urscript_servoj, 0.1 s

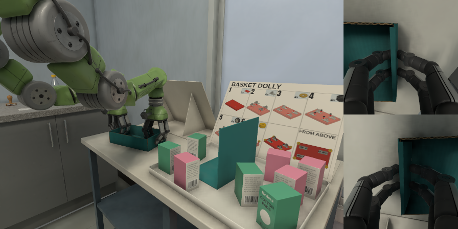R joints -27 25 11 62 138 122 57, 534 30 29, 0 0 -100, -29 96 0, 14, tips 18 -8 145, 18 23 145, -18 23 145, -18 -7 146. L joints 6 -9 37 76 133 130 54, 469 238 26, 1 0 -100, -30 95 0, 0, tips 19 -2 143, 18 -18 144, -18 -18 144, -18 -2 142. Torso joints 750. Base. Camera 52 -587 320, 66 72 -23, 73 -68 -1
servoj([-0.4643, 0.4390, 0.1975, 1.0849, 2.4068, 2.1320, 1.0015]) # right
rq_move(226) # right
set_thumb([0.018, -0.008, 0.145]) # right
set_index([0.018, 0.023, 0.145]) # right
set_middle([-0.018, 0.023, 0.145]) # right
set_ring([-0.018, -0.007, 0.146]) # right
servoj([0.1048, -0.1623, 0.6535, 1.3215, 2.3206, 2.2726, 0.9497]) # left
rq_move(254) # left
set_thumb([0.019, -0.002, 0.143]) # left
set_index([0.018, -0.018, 0.144]) # left
set_middle([-0.018, -0.018, 0.144]) # left
set_ring([-0.018, -0.002, 0.142]) # left
set_torso([0.750])
set_base([0.000, 0.000, 0.0000])

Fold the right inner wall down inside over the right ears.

servoj([-0.4660, 0.4448, 0.1908, 1.0780, 2.4160, 2.1211, 1.0095]) # right
rq_move(254) # right
set_thumb([0.018, 0.005, 0.139]) # right
set_index([0.018, 0.008, 0.140]) # right
set_middle([-0.018, 0.007, 0.139]) # right
set_ring([-0.018, 0.014, 0.134]) # right
servoj([0.1021, -0.1566, 0.6388, 1.3136, 2.3276, 2.2556, 0.9620]) # left
rq_move(255) # left
set_thumb([0.019, -0.015, 0.135]) # left
set_index([0.018, 0.005, 0.134]) # left
set_middle([-0.018, 0.005, 0.134]) # left
set_ring([-0.018, -0.023, 0.129]) # left
set_base([0.000, 0.000, 0.0005])
